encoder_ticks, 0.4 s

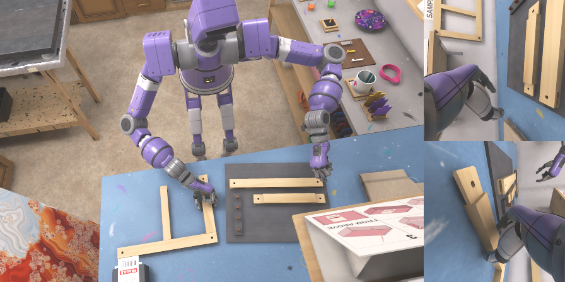R joints 53 36 -45 96 57 -39 -74, 570 -85 15, 71 1 -71, -2 100 0, 31, tips 15 15 124, 15 79 125, 6 44 71, -10 40 64. L joints 74 78 -59 112 36 -44 -3, 559 395 166, 45 54 -71, -77 64 0, 24, tips 15 -20 124, 15 -74 125, 6 -43 74, -10 -41 66. Torso joints 445. Base. Camera 955 -67 1230, -50 3 -87, 13 99 -4
2657,2453,1538,3137,2693,1607,1210,31,15,15,124,15,79,125,6,44,71,-10,40,64,2893,2935,1377,3319,2462,1548,2015,24,15,-20,124,15,-74,125,6,-43,74,-10,-41,66,445,0,0,2048

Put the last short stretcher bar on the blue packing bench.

2672,2465,1550,3178,2685,1568,1247,32,15,15,124,15,79,125,6,44,73,-9,40,65,2893,2935,1377,3319,2462,1548,2015,24,16,-20,124,15,-73,125,6,-43,74,-10,-41,65,445,0,0,2048
